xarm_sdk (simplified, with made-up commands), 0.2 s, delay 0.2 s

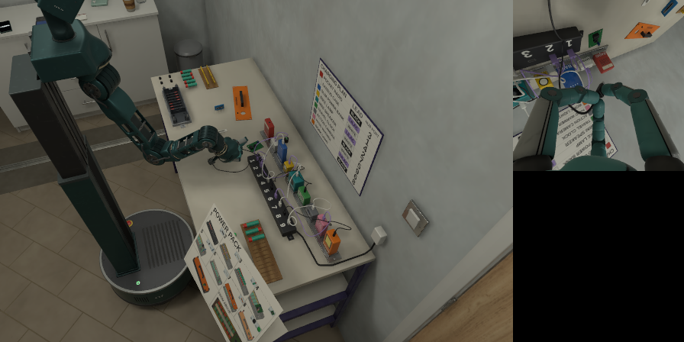R 535 -118 178, 67 54 -51, 9 62 78, 4, tips 0 -8 136, 13 7 152, -7 4 136. Base. Camera 221 -1145 1298, 22 60 -77, 94 -34 1
arm.set_servo_cartesian([534.6, -118.1, 178.5, 123.3, 21.3, 142.4])
arm.set_gripper_position(23)
arm.move_thumb(0.0, -8.2, 136.3)
arm.move_index(12.7, 7.3, 152.3)
arm.move_middle(-7.0, 4.1, 136.4)
base.move(0.0, 0.0, 0.0)

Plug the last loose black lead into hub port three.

arm.set_servo_cartesian([542.9, -147.3, 136.0, 151.2, 28.5, 171.6])
arm.set_gripper_position(8)
arm.move_thumb(0.0, 2.5, 127.3)
arm.move_index(12.8, 7.6, 152.4)
arm.move_middle(7.6, -4.4, 122.6)
